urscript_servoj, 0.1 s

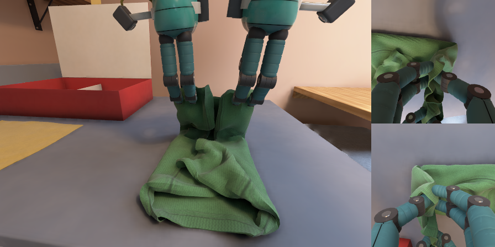R joints 143 52 -111 117 -80 56 89, 453 -44 910, 19 7 -98, -98 2 -18, 0, tips 0 -7 143, 12 6 144, -12 6 144. L joints 129 56 -95 117 -87 68 89, 461 50 909, 18 -8 -98, 98 1 18, 0, tips 0 7 143, 12 -6 144, -12 -6 145. Torso joints 401. Base. Head 8 22. Camera 190 13 966, 92 13 -37, 14 -99 0
servoj([2.4880, 0.9022, -1.9327, 2.0495, -1.3948, 0.9767, 1.5592]) # right
rq_move(255) # right
set_thumb([0.000, -0.007, 0.143]) # right
set_index([0.012, 0.006, 0.144]) # right
set_middle([-0.012, 0.006, 0.144]) # right
servoj([2.2441, 0.9689, -1.6517, 2.0405, -1.5130, 1.1853, 1.5474]) # left
rq_move(255) # left
set_thumb([0.000, 0.007, 0.143]) # left
set_index([0.012, -0.006, 0.144]) # left
set_middle([-0.012, -0.006, 0.145]) # left
set_torso([0.401])
set_base([0.000, 0.000, 0.0000])
set_head([0.1380, 0.3838])

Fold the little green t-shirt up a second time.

servoj([2.5136, 0.8924, -1.9646, 2.1413, -1.4870, 0.9336, 1.6959]) # right
set_thumb([0.000, 0.009, 0.134]) # right
set_index([0.012, -0.005, 0.139]) # right
set_middle([-0.012, -0.006, 0.138]) # right
servoj([2.2443, 0.9766, -1.6662, 2.1375, -1.5935, 1.1706, 1.6613]) # left
set_thumb([0.000, -0.010, 0.134]) # left
set_index([0.012, 0.006, 0.138]) # left
set_middle([-0.012, 0.007, 0.139]) # left
